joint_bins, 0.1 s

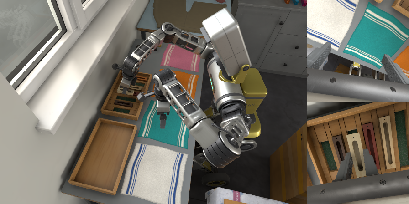R joints 110 17 -107 77 -83 80 71, 553 -76 83, 25 -6 -97, -23 -97 1, 24. L joints 141 45 -109 107 -52 98 -121, 358 187 225, 0 0 -100, 0 -100 0, 110. Torso joints 239. Base. Camera 393 681 931, 0 -62 -78, -100 0 0

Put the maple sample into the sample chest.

125 112 130 110 129 130 126 0 128 128 128 128 128 128 128 255 128 128 128 128
